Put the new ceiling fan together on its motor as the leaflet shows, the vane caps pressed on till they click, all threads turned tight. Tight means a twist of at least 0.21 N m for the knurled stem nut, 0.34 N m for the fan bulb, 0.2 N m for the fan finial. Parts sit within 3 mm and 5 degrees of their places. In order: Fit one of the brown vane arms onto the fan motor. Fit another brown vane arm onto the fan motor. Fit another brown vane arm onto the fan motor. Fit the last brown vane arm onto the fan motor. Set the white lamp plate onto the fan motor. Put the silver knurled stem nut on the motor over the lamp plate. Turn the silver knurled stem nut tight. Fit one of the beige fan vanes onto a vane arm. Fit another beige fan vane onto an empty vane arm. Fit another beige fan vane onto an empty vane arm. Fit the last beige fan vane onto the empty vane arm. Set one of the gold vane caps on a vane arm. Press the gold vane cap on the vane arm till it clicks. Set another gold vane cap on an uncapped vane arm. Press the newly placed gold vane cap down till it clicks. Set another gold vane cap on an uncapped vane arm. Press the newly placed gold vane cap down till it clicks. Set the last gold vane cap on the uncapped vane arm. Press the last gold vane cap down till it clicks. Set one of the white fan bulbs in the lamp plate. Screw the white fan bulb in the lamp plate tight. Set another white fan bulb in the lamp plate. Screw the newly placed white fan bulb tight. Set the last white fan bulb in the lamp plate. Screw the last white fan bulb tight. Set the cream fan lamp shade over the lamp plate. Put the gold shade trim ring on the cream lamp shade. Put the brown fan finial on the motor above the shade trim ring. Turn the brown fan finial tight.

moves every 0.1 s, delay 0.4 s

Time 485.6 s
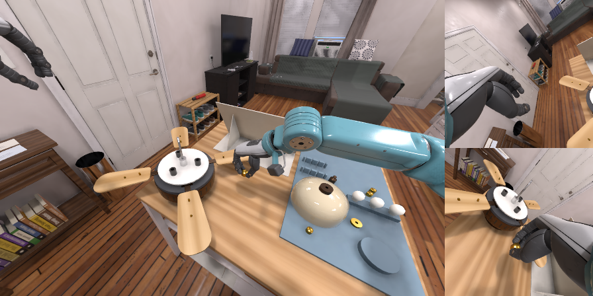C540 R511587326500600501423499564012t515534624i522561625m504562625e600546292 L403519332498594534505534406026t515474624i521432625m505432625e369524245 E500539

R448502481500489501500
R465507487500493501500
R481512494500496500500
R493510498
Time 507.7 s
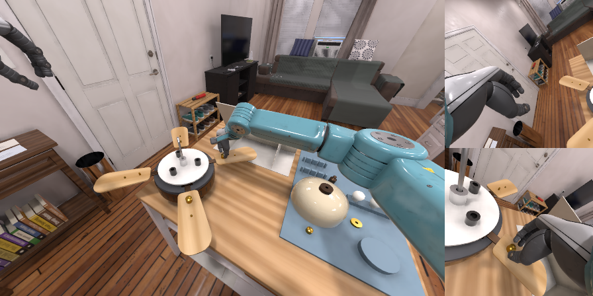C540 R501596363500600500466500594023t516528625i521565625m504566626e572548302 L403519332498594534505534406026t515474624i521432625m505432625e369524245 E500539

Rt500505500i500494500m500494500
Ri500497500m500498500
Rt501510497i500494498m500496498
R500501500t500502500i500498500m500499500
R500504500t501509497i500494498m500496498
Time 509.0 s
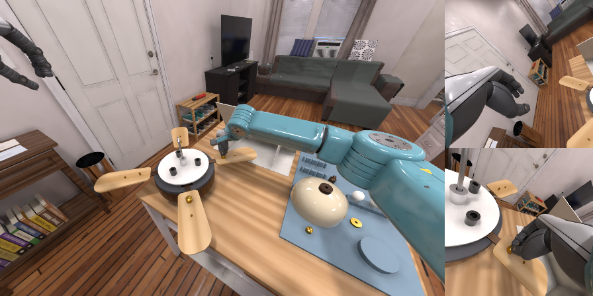C540 R500597363499600501465499594000t515541623i521555625m504552623e572549302 L403519332498594534505535406026t515474624i521432625m505432625e369524245 E500539

R501521499
hold
R501522499
hold
hold
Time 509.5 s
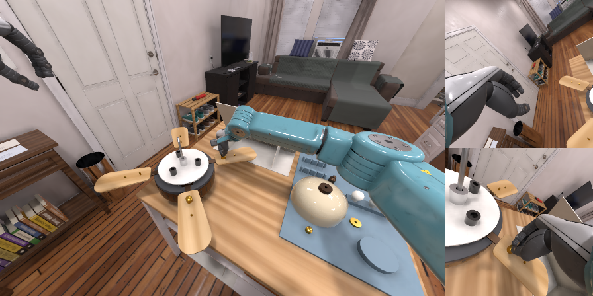C540 R500598364499600502465498594000t515541623i521555625m504552622e572549302 L403519332498594535505535406026t515474624i521432625m505432625e369524245 E500539

R501512499t500501500i500499499m500504502
R503503499t500494501i500505500m500509503
R515499497498502499500t500486502i500510501m500514503
R531497495499504500500t500484502i500512501m500515503
R548500493500506500500t500488501i500510500
R559505492500507500500i500505500e549500484
R564508491500507500500i500501500e551500479
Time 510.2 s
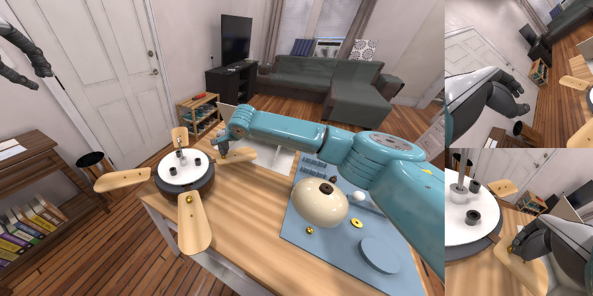C540 R503597362500600499466500594008t515537623i521560625m504559625e574549301 L403519332498594534505534406026t515474624i521432625m505432625e370524244 E500539

R565508491499508500500e548501475
R565509490499508499500e544502473
R565509491499508499500e542500470
R566509491499508500500
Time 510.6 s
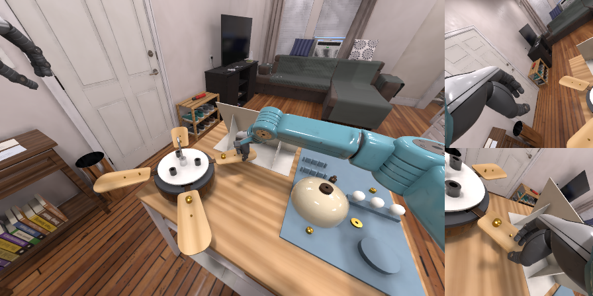C540 R526598359500600500475500597028t515525624i521569626m505568625e594549295 L403519332498594534505534406026t515474624i521432625m505432625e369524244 E500539

R566508491500508500500
R565509490500508499500
R565509491499508499500
R565508491499508500500e523495468
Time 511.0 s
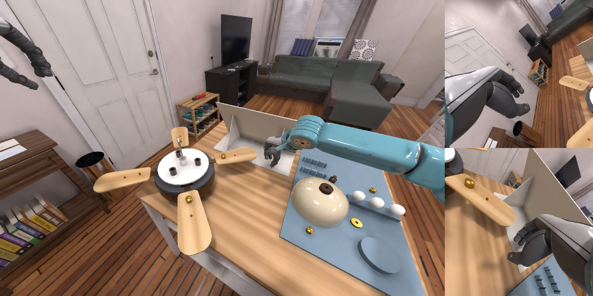C540 R554602355500600499487501599028t515525624i521568626m505568625e612549282 L403519332498594534505534406026t515474624i521432625m505432625e369524244 E500539

R566509491500508500500
R566508491500507499500
R566509491499508499500
R565508491500508500500
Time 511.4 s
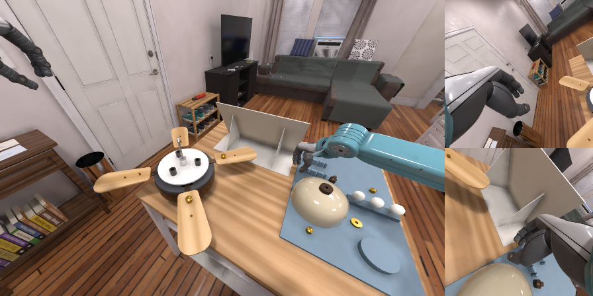C540 R582606352500600499499501600028t515525624i521568626m505568625e624549268 L403519332498594534505534406026t515474624i521432625m505432625e369524244 E500539

R565509491500508500500
R565508491500508499500
R565508491500508499500
R565509491500508499500
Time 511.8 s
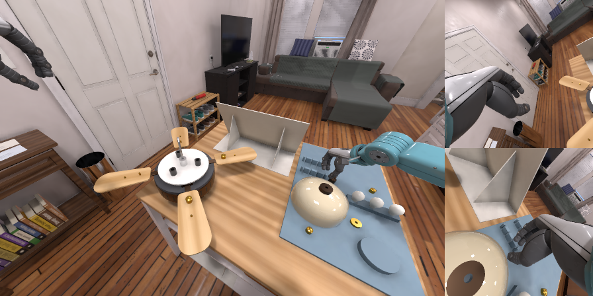C540 R607609349500600498509502600028t515525624i521568626m505568625e629549259 L403519332498594534505534406026t515474624i521432625m505432625e369524244 E500539

R564509491500508499500
R557509491500507499500
R547509493500505500500e498501506
R529513496500503500500
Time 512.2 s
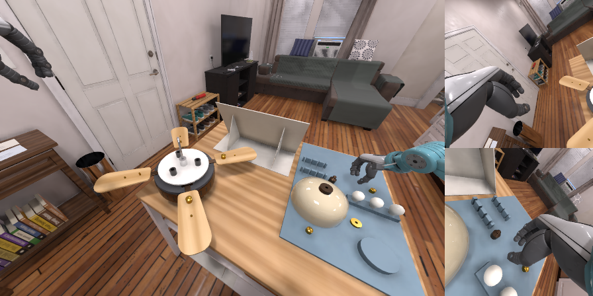C540 R638613344501600498522502598028t515525624i521568626m505568625e633549251 L403519332498594534505534406026t515474624i521432625m505432625e369524245 E500539

R512516499500502499500
R502513500
hold
hold
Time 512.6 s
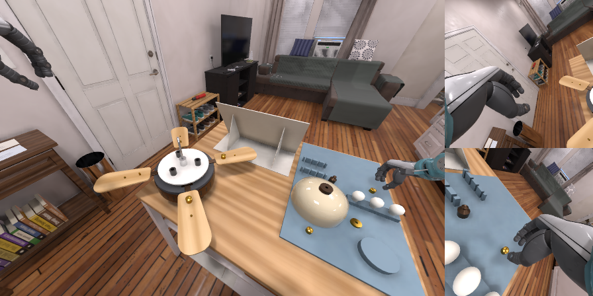C540 R658617341500600498530502595028t515525624i521568626m505568625e632549253 L403519332498594534505534406026t515474624i521432625m505432625e369524245 E500539

hold
hold
R497504502
R495508503501500501500
R494514504502499501500
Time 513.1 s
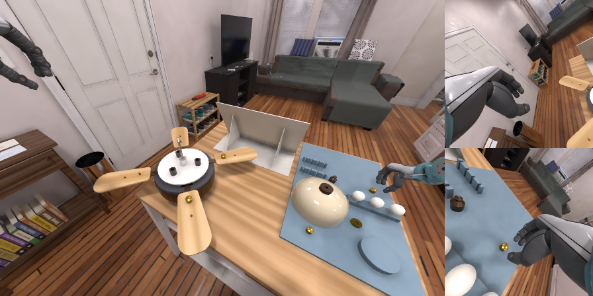C540 R659620341501600498530502595028t515525624i521568626m505568625e631551254 L403519332498594534505534406026t515474624i521432625m505432625e369524245 E500539

R494518504
R496517503
R498513501
R500507500
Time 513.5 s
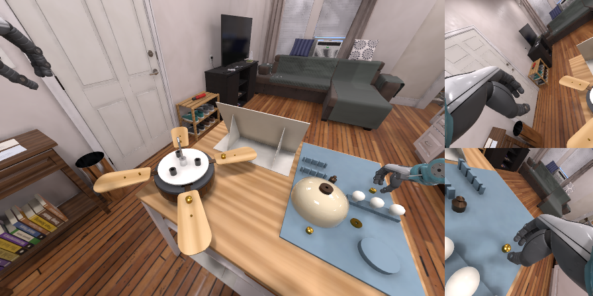C540 R657623343500600499530501595028t515525624i521568626m505568625e631552254 L403519332498594534505534406026t515474624i521432625m505432625e369524245 E500539

hold
hold
hold
hold
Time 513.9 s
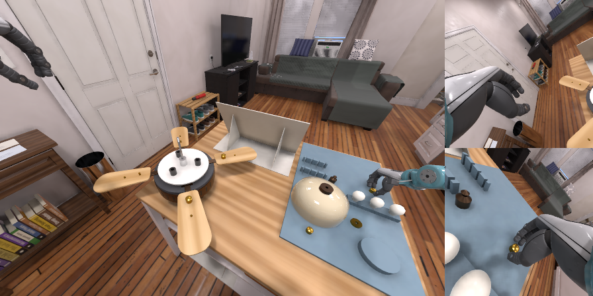C540 R656629343500600500530500596028t515525624i521568626m505568625e630554256 L403519332498594534505534406026t515474624i521432625m505432625e369524245 E500539

Rt500505500i500494500m500495500
hold
Rt500505500i500494500m500495500
Rt500505500i500494500m500494500
Ri500494500m500495500
Rt500504500i500494500m500494500
Rt500502499i500497499m500499499
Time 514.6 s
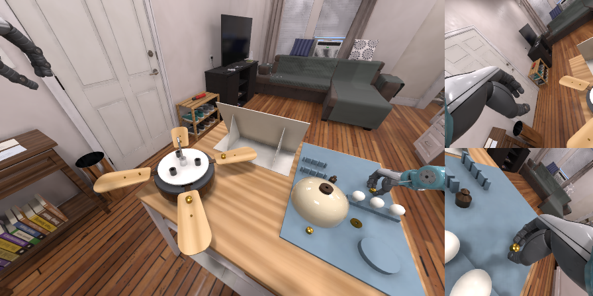C540 R656629343500600500530500596020t515529624i521563626m505564626e630554256 L403519332498594534505534406026t515474624i521432625m505432625e369524245 E500539

Rt500507498i500496498m500499499
Rt501511496i500495497m500498498
Rt501512497i499494498
Ri499493498m500496499
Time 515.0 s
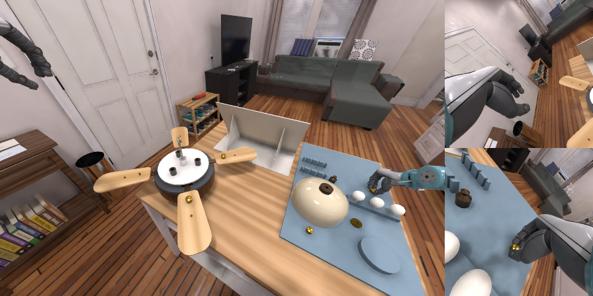C540 R656629343500600500530500596014t515530625i521559626m505559626e630554256 L403519332498594534505534406026t515474624i521432625m505432625e369524245 E500539

Rm500496498
R500499500
R499490500
R497480499500499500500
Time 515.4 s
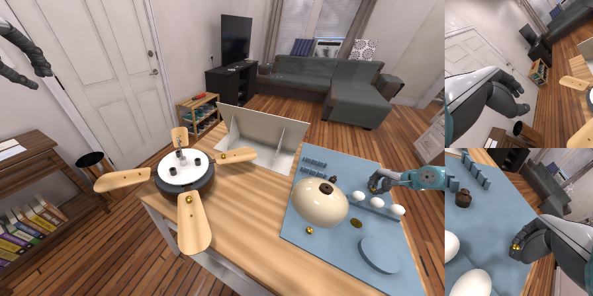C540 R656629343500600500530500596012t515532624i521559625m504560625e630554256 L403519332498594534505534406026t515474624i521432625m505432625e369524245 E500539

R485471495500494500500
R471466492501489500500
R461463489500485500500
R456461487500483501500
